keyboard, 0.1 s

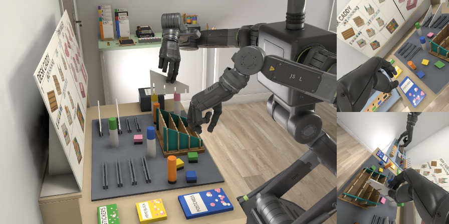R -2 432 1168, -20 97 -11, 13 -9 -99, 0, tips 15 39 124, 24 53 125, 6 53 125, -10 42 56, -22 42 51. L 90 437 799, 0 100 0, 100 0 -6, 14, tips 15 -32 125, 23 -62 125, 6 -61 126, -10 -40 66, -21 -39 59. Base. Camera 676, -1 44 90, 100 2 0

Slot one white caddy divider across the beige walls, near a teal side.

R> d6 f7 s4 q1 L> x1
